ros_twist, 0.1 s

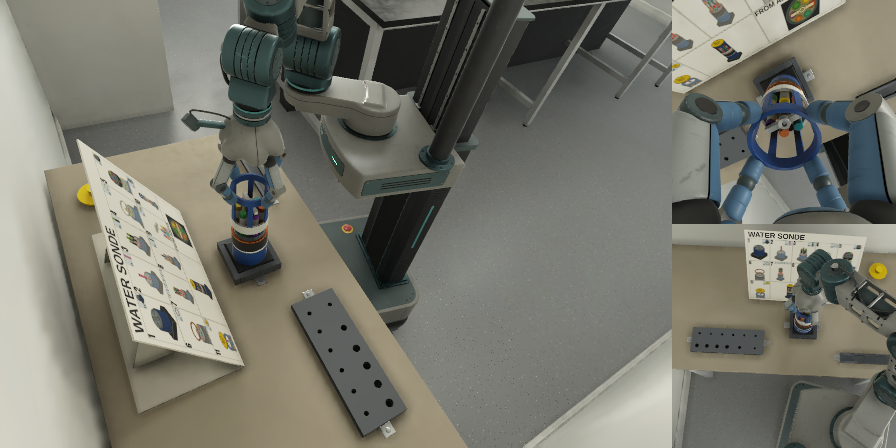R 410 242 238, 1 0 -100, -87 -49 -1, 69, tips 0 -43 157, 44 0 157, 0 45 157, -44 0 157. Camera 525 795 819, -32 -57 -76, -94 31 16

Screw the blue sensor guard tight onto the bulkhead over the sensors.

twist: {linear: {x: 0.000, y: -0.002, z: -0.014}, angular: {x: 0.00, y: 0.00, z: 0.00}}
gripper: {position: 0.054}
thumb: {thumb_x: 0.000, thumb_y: 0.000, thumb_z: 0.000}
index: {index_x: 0.000, index_y: 0.000, index_z: 0.000}
middle: {middle_x: 0.000, middle_y: 0.000, middle_z: 0.000}
ring: {ring_x: 0.000, ring_y: 0.000, ring_z: 0.000}
